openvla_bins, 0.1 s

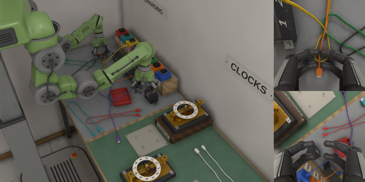R 36 4 1504, 0 73 68, -100 -6 7, 21, tips 18 -18 131, 18 18 131, -18 18 130, -18 -18 130. L -230 -222 1966, 6 82 57, -92 26 -28, 0, tips 19 8 132, 18 -7 133, -18 -9 131, -18 10 131. Base. Camera 1966, -1 -74 -68

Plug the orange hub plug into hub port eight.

128 128 128 128 128 128 42 128 128 128 128 128 128 128 128 128 128 128 128 128 128 128 128 128 128 0 128 122 122 128 136 119 128 139 119 128 117 120 128 128 128
